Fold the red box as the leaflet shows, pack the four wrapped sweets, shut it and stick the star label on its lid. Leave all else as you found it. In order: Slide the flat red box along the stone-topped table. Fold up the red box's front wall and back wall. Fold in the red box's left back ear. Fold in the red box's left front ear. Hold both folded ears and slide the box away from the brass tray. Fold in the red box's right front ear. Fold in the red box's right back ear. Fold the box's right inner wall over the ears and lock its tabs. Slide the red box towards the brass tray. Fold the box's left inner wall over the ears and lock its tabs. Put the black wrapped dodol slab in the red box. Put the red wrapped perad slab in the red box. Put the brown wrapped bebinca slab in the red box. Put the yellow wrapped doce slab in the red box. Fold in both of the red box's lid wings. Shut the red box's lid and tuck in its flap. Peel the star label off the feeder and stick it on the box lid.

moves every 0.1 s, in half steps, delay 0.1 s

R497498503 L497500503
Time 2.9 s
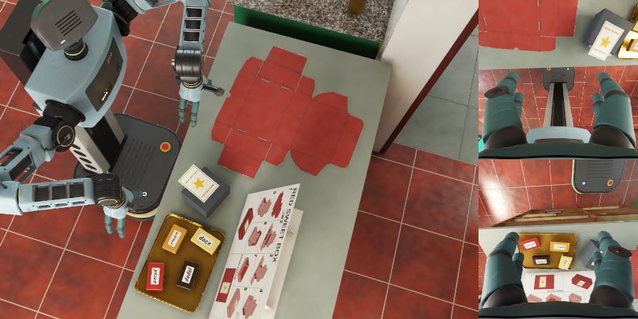C569 R423866347500600500534500594112t519434631i519566631m481566631r481434631e347809343 L474847425500600500466500406112t519566631i519434631m481434631r481566631e471805501

E510502
E535506
L500498503 E567512
R500498503 L500498503 E593517
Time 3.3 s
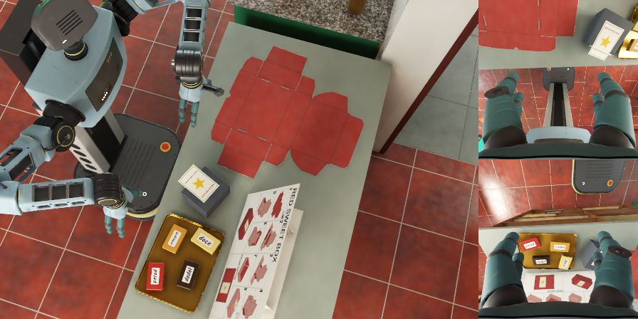C569 R423866347500600500534500594112t519434631i519566631m481566631r481434631e347809343 L473848425500600500466500406112t519566631i519434631m481434631r481566631e471805501

E602519
E590516
E560511
hold
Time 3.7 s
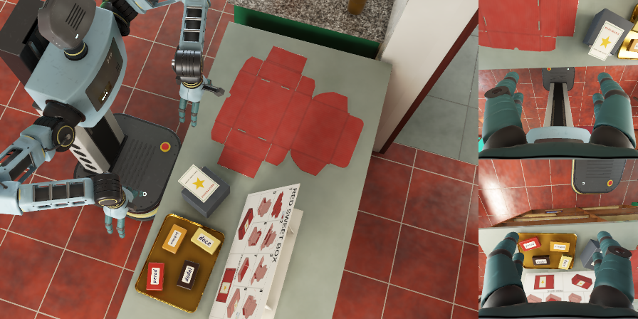C569 R423866347500600500534500594112t519434631i519566631m481566631r481434631e347809343 L474847425500600500466500406112t519566631i519434631m481434631r481566631e471805501

hold
hold
hold
hold
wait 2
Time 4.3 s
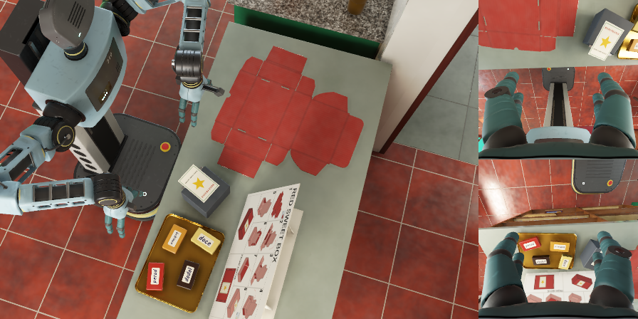C569 R423866347500600500534500594112t519434631i519566631m481566631r481434631e347809343 L474847425500600500466500406112t519566631i519434631m481434631r481566631e471805501

R498492502e502494500 L498492502e500494500
R498478502e502480500 L498478502e500480500
R498462502e502464500 L499462504e500464500
R498446502e502452500 L499446504e500452498
R497438503e502446500 L499438504e500446498
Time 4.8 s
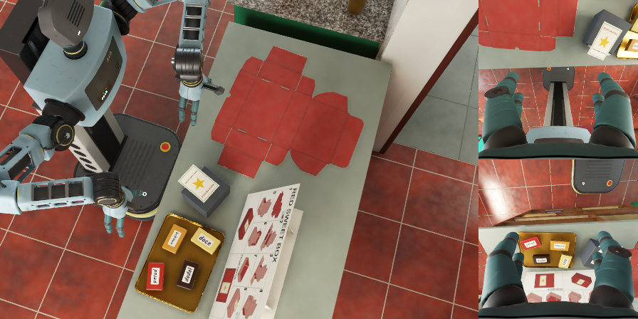C569 R423863347500600500534500594112t519434631i519566631m481566631r481434631e347806343 L474844425500600500466500406112t519566631i519434631m481434631r481566631e471802501

R498434502e502444500 L498434502e499444496
R498440502e502444500 L498440502e500444498
R498444502e502444500 L498444502e500446498
R498446502e502446500 L498448502e500446500
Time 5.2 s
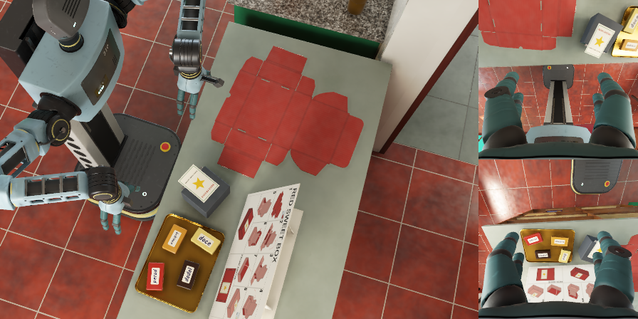C569 R423852347500600500534500594112t519434631i519566631m481566631r481434631e347797343 L474834425500600500466500406112t519566631i519434631m481434631r481566631e471793501

R499446504e502446500 L498448502e500448500
R499448504e502448500 L498448502e500448500
R499454504e502450498 L498454502e502452500
R498464502e502456498 L499466504e504458501
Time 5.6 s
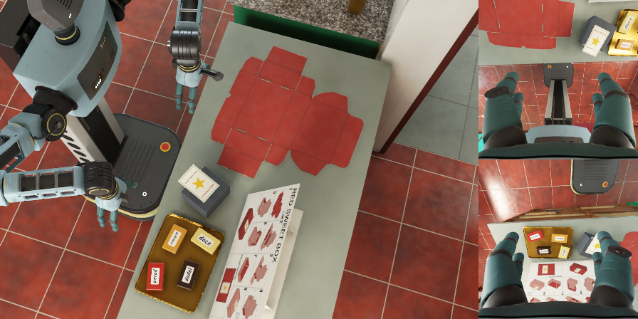C569 R423843347500600500534500594112t519434631i519566631m481566631r481434631e347788343 L474825425500600500466500406112t519566631i519434631m481434631r481566631e470784501

hold
L499492504
hold
hold
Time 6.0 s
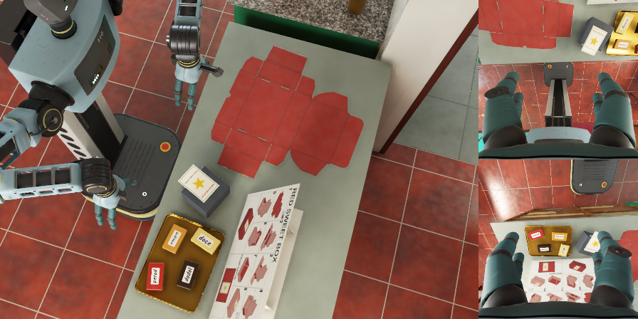C569 R423839347500600500534500594112t519434631i519566631m481566631r481434631e347782343 L474821426500600500466500406112t519566631i519434631m481434631r481566631e471778501

B500502499
L497498503 B501510496
B502523492
B504538486
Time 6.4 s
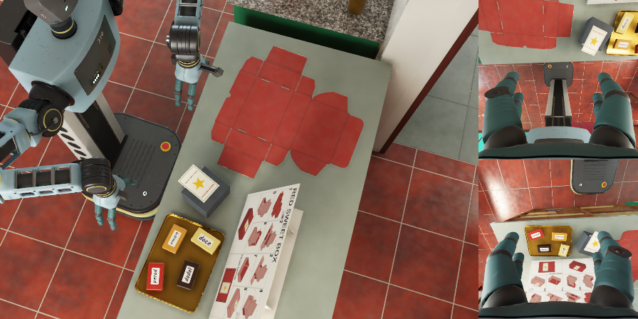C569 R423839347500600500534500594112t519434631i519566631m481566631r481434631e347782345 L474821426500600501466501406112t519566631i519434631m481434631r481566631e472778502

B505549482
B506556480
B506559479
B506557479
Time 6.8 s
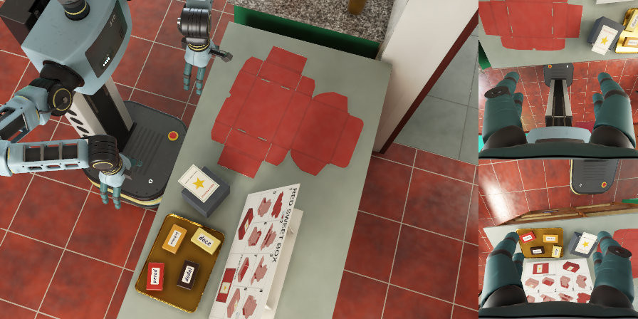C569 R427839364500600500539500592112t519434631i519566631m481566631r481434631e350782364 L481821440500600500461500408112t519566631i519434631m481434631r481566631e483778516

B505551480
B504542484
B503530489
B501516495
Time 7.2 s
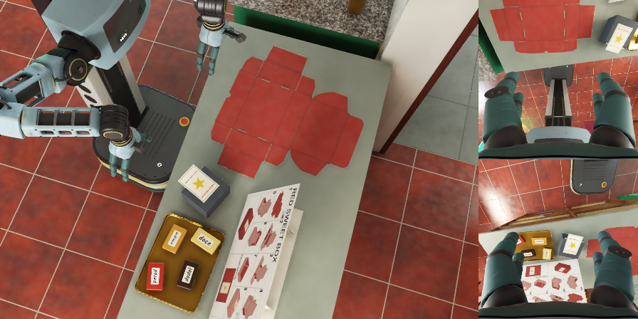C569 R431839380500600500544500590112t519434631i519566631m481566631r481434631e354782386 L489821453500600500456500410112t519566631i519434631m481434631r481566631e495778529

hold
hold
hold
hold
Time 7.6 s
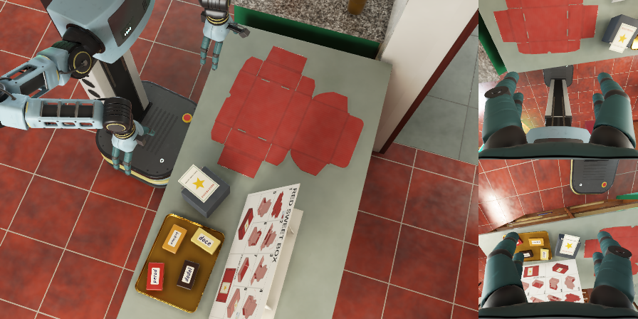C569 R432839384500600500545500589112t519434631i519566631m481566631r481434631e355782390 L491821456500600500455500411112t519566631i519434631m481434631r481566631e498778531

hold
hold
hold
hold
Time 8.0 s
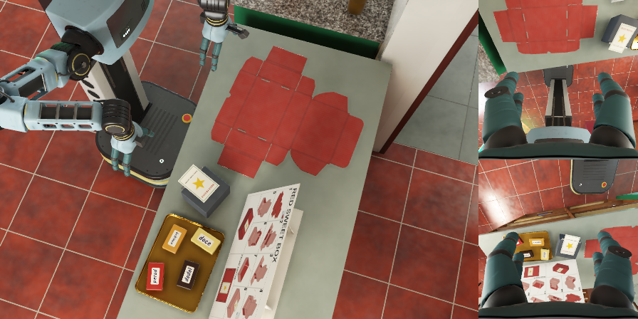C569 R432839384500600500545500589112t519434631i519566631m481566631r481434631e355782389 L491821456500600500455500411112t519566631i519434631m481434631r481566631e498778532

R501500502503502497500t500501500i500499500m500499500r500501500 L492500496497498503500t500499500i500501500m500501500r500499500
R526506512520508480500t500512500i500488500m500488500r500512500 L477502476485484522500t500488500i500512500m500512500r500488500
R555508523541518460500 L457504456471468542500
R578504527558526447500t500511500i500489500m500489500r500511500 L447498441464456560500t500489500i500511500m500511500r500489500
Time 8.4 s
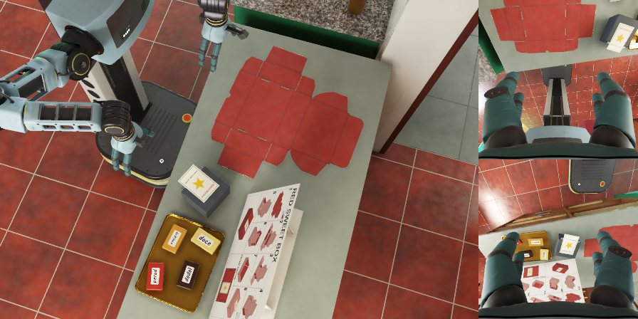C569 R433839385503600503546496589110t519437631i519563632m481563632r481437632e355783389 L490821455497600498457497410111t519563631i519436631m481436631r481564631e498779532

R585492525564530443500t500510499i500490499m500490499r500510499 L445490435465450568500t500489500i500511500m500511500r500489500
R588478519567534444500t500511500i500490500m500490500r500511500 L449476435468448571500t500489500i500511500m500511500r500489500
R586464516570536447500t500511500i500489500m500489500r500511500 L457466439471448572500t500489500i500511500m500511500r500489500
R584452508572538451500t500512500i500489500m500489500r500511500 L469454443474448575500t500489500i500511500m500511500r500489500
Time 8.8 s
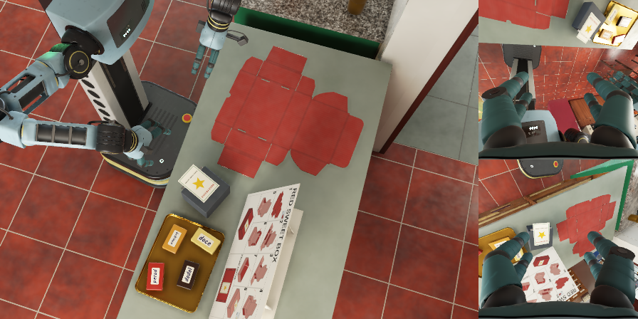C569 R447839389536587534551451571081t519452631i519549631m481549631r481451631e353793386 L480820443466590474489468406081t519548631i519451632m481451632r481549632e502786533

R584444502573540455500t500512500i500489500m500489500r500511500 L481448447476448576500t500489500i500511500m500511500r500489500
R582438492575542460500t500512500i500489500m500489500r500511500 L493442451482448579500t500489500i500511500m500511500r500489500
R579436482579542465500t500512500i500489500m500489500r500511500 L505440454484448580500t500488500i500511500m500511500r500489500
R576436475580542469500t500511500i500488500m500488500r500512500 L519436459489448581500t500488500i500512500m500512500r500488500e514538521
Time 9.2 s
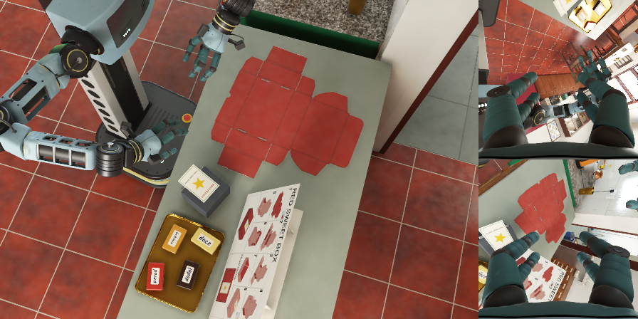C569 R463830390565554553545416531055t519466631i519537631m481537631r481463631e353800383 L475811433443565449533461414056t519535631i519463632m481463632r481537632e506794535

R573440467582544475500t500505500i500489500m500489500r500511500 L531436463491450582500t500494500i500511500m500511500r500489500e512536521
R574446463582544481500t500504500i500494500m500494500r500506500 L542436470491452582500t500496499i500506499m500506499r500494499
R573456461583544487500i500498499m500498499r500502499 L554440472494454583500t500498499
R575472460583544494500t500506499i500493498m500493498r500507498 L567444478494456585500t500494499i500507498m500507498r500493498
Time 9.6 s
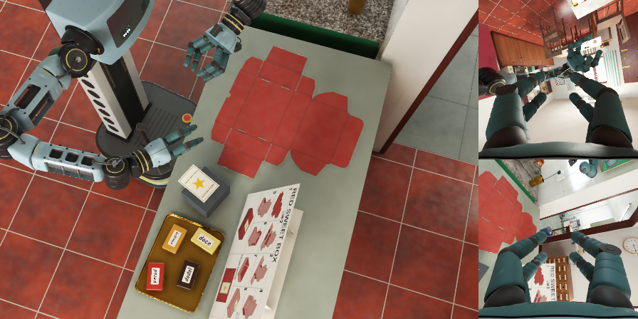C569 R476819385584517552532408478034t519476631i519526632m481526632r481475632e357806380 L479800425438533429570482431034t519525631i519475632m481475632r481526632e508800539

R576488462585544499500t500501500i500498500m500498500r500502500 L577450483496458584500t500500501i500501500m500501500r500499500
R576506470586542508500t500499500 L588456490497458586500t500496500i500507499m500507499r500493499
R577524479586542514500 L596464495497460586500t500502501i500499501m500499501r500501501
R579546495583540523500r500499500 L604472501497460586500t500501500
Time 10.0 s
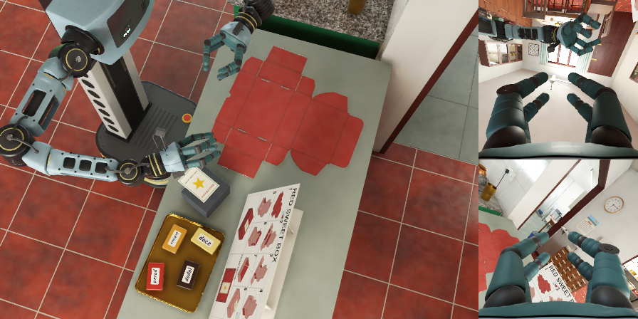C569 R489815378595495532520431431028t519478631i519523631m481523631r481478631e362813377 L492790421449504414585520451027t519522631i519478630m481478630r481522630e509807542

R580566510581540530500 L610482505497462586500
R575584532575538537500 L612492511498464584500
R569598550568536541500 L610500516497466580500
R557604569557532546500 L603508520497470573500
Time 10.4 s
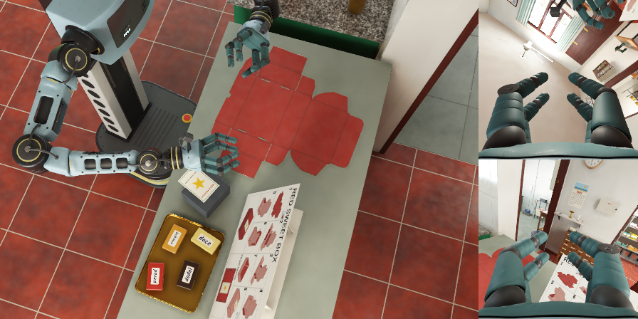C569 R503825377600501508508474404030t519477631i519523631m481523631r481477631e372822375 L511786420473483405573561469029t519523631i519477631m481477631r481523631e510813546

R545608577549530548500 L595514521495472570500
R534610583539526550500 L587520524495474563500
R528612583532524548500 L581524524496476559500
R523614581526522548500 L577528525496478554500
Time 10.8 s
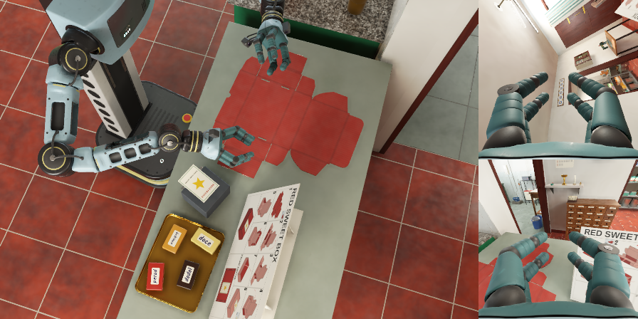C569 R512844388596527494493505400030t519477631i519523631m481523631r481477631e385833375 L528788423499475403546586478029t519523631i519477631m481477631r481523631e509818549

R518616579520520550500 L573532527497478552500
R513618572514520550500 L570534530497480550500
R510622564510520552500e590540538 L567536531495480551500
R511626547505518549500e587534541 L565540532494480549500
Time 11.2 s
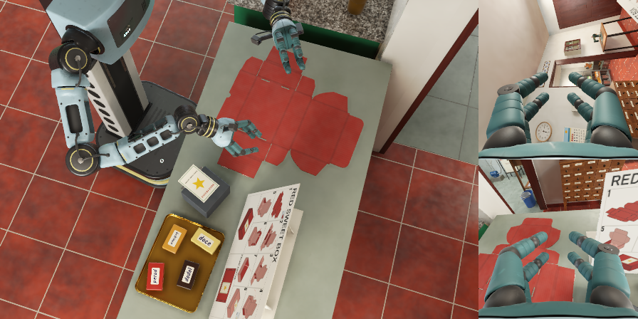C569 R516862399585551489480514403030t519477631i519523631m481523631r481477631e399843380 L541793427517476404523595480029t519523631i519477631m481477631r481523631e509822552

R515628529500518547500e582530545 L562542531496480548500
R522630503496514542500e574528548 L558544532495480546500
R531626480495512534500e569522550 L556546533495480546500
R542618457496508525500 L553550534495478544500
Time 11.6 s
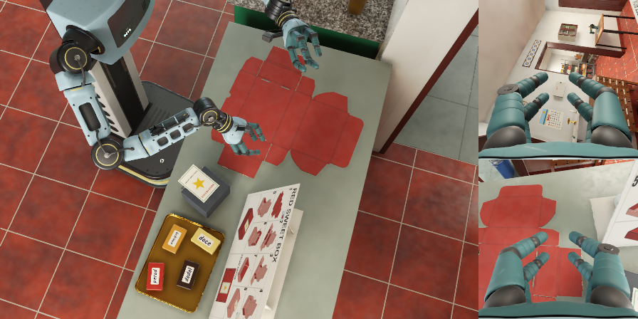C569 R519887406564575482465507407030t519477631i519523631m481523631r481477631e413849387 L554801433536482408493597478029t519523631i519477631m481477631r481523631e508827554

R548606444495506517500 L552554539495478544500
R539578450 L554566544495476551500
R526546465 L559576553493472558500
R510520481498500501500 L558588562491468563500
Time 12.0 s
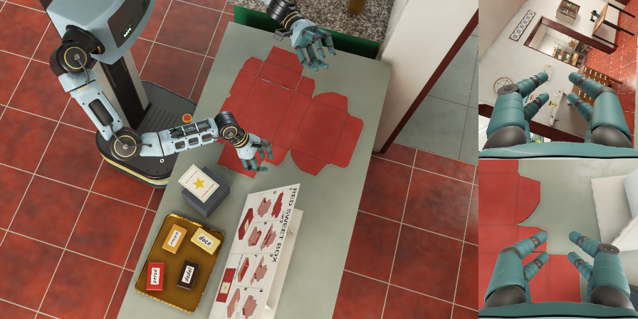C569 R526907399553582478460500408030t519477631i519523631m481523631r481477631e423851395 L564810439551491414470592473029t519523631i519477631m481477631r481523631e507832556

L554596568491466565500
R499500496 L548604570491466565500e486530515
L542608570491464565500e488524515
L535610573493464562500
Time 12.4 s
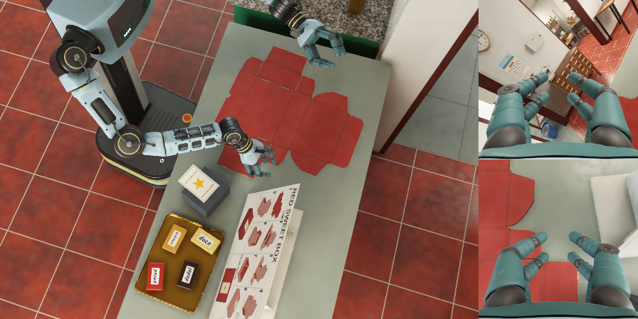C569 R528909396552582477460499408030t519477631i519523631m481523631r481477631e424852396 L574827450566509425445573461029t519523631i519477631m481477631r481523631e504838559

L526612573493462562500
L518612574494462560500
L510612575493462558500
L502612576494462555500
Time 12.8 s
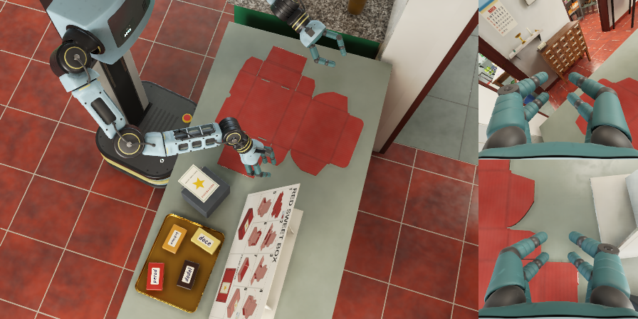C569 R528909396552582477460499408030t519477631i519523631m481523631r481477631e424852396 L580847463573532439432548444029t519523631i519477631m481477631r481523631e502842562

L495614576496462553500e486518515
L488614574497462552500
L482614574499462549500
L477614572500462549500
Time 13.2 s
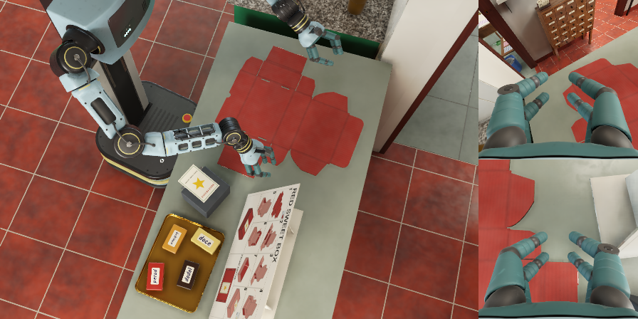C569 R528909396552582477460500408030t519477631i519523631m481523631r481477631e424852396 L580867476571553454435524428029t519523631i519477631m481477631r481523631e499846565

L473614571500464547500
L469616568500464542500
L467618563501466538500e485520505
L470622553503472531500
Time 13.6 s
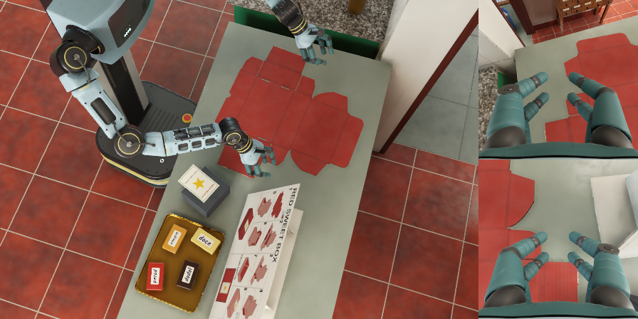C569 R528909396552582477460500408030t519477631i519523631m481523631r481477631e424852396 L576888489562572468448507415029t519523631i519477631m481477631r481523631e495850568

L476616540502478525500
L481586524502488516500
hold
L495512504
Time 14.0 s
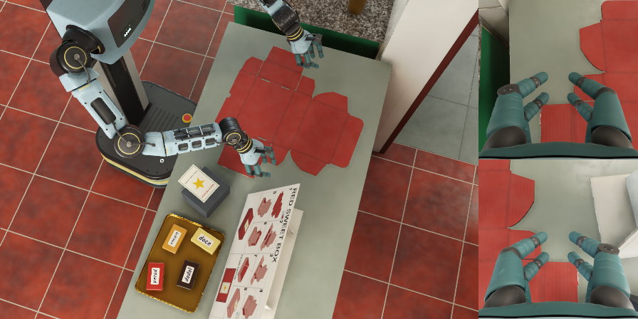C569 R528909396552582477460499408030t519477631i519523631m481523631r481477631e424852396 L572906496554581476459500409029t519523631i519477631m481477631r481523631e493854567

hold
L498498501
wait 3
L496496499
R496496499
hold
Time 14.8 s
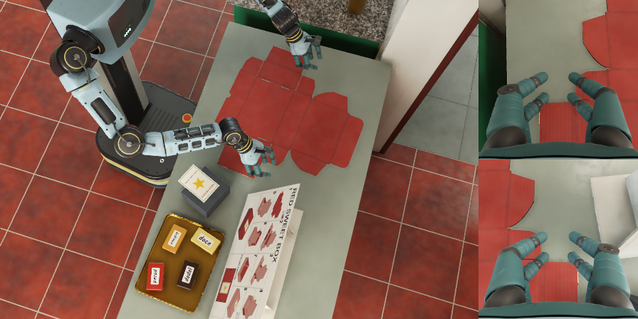C569 R528909396552582477460499408030t519477631i519523631m481523631r481477631e424852396 L572909497552582477460500408029t519523631i519477631m481477631r481523631e492855567

hold
hold
R497520499 L497518499
R497540499 L499538498
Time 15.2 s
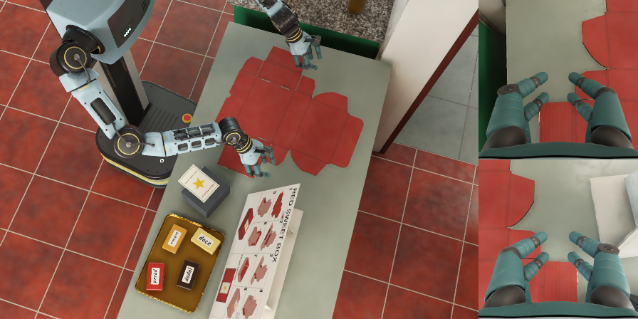C569 R528909396552582477460500408030t519477631i519523631m481523631r481477631e424852396 L571909497552582477460500408029t519523631i519477631m481477631r481523631e492855567

R496548499 L497546497
R495538504 L492538496
R487522511 L480522499
R481508519 L472508499
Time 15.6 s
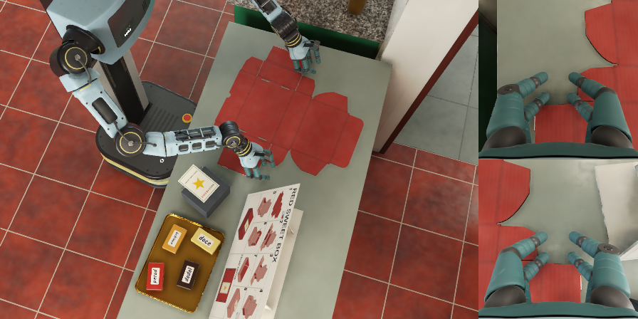C569 R527916396552582477460499408030t519477631i519523631m481524631r481477631e424854398 L571916496552582477460500408029t519523631i519477631m481477631r481523631e491857565

R477508519e489504493 L467504501500498500500
R478508514 L469504503
R474508509503498501500m500499500 L465504508e491500522
R465508510503496501500 L453504512501496502500e487498530
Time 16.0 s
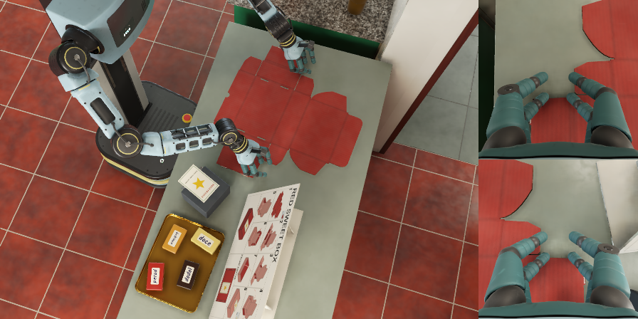C569 R525916399553582477461499408030t519477631i519523631m481524631r481478630e422855397 L566916497553581477461500408029t519523631i519477631m481477631r481522631e490858568

R451508511503494501500m500499500r500498501 L435504519501494502500r500502500
R442508515500494500500 L419504523501492502500r500503500
R435508515500494500500r500497501 L411504525500492500500
R433508515501494502500 L407504525500492500500
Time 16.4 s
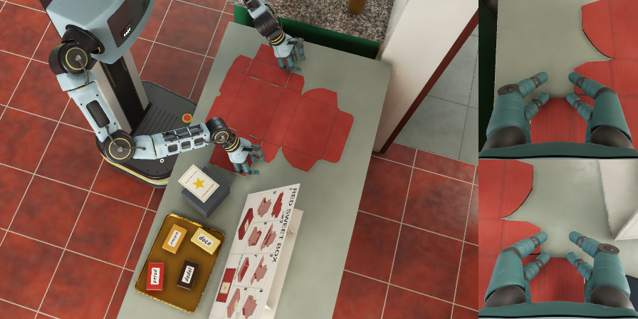C569 R519916400554582479463500407030t519477631i519523631m481522631r481478631e416855393 L558916499554582479463500407029t519523631i519477631m481477631r481522631e487857574

R433508515501492502500m500501500 L407504525501492502500r500503501
R434508517501492502500r500497501e451494475 L409504524501492502500e472492542
R438508516501492502500 L417504523
R446508515501494502500m500502501 L426504520499494503500r500503501
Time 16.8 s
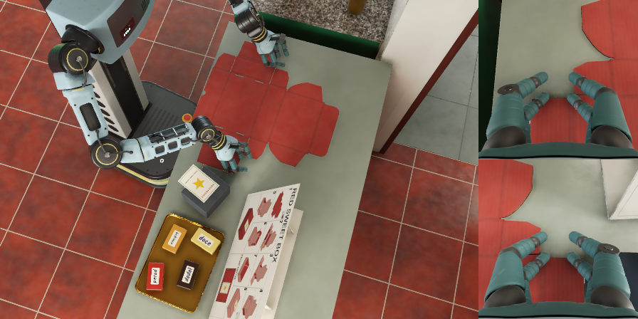C569 R507916403555581481468500405030t519477631i519523631m481522631r481478631e407855389 L541916504555581482468500405029t519523631i519477631m481477631r481522631e481857582

R457508511r500496502 L442504515
R469504507501496502500 L459500510501496502500
R482484502m500502501 L479482507
R490466501499496503500 L496460501501498502500t500506500i500494500m500494500r500509501
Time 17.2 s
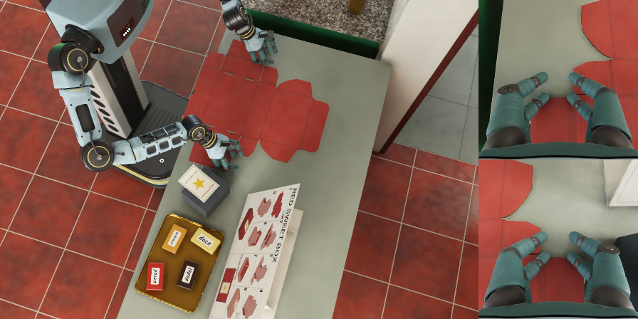C569 R501916405555581483470500405030t519477631i519523631m481522631r481478631e401854387 L533916507555582482470500405029t519523631i519477631m481477631r481523631e478855587

R485460518487490500500m500501500 L503452486496500508500t500511500i500489500m500489500r500515500
R469468543476480498500r500501499 L502460465492502518500r500510500
R445482573463468496500m500499500e485502499 L494474436484504531500r500505500
R429490591454460497500r500502499e482508502 L488484413480506543500
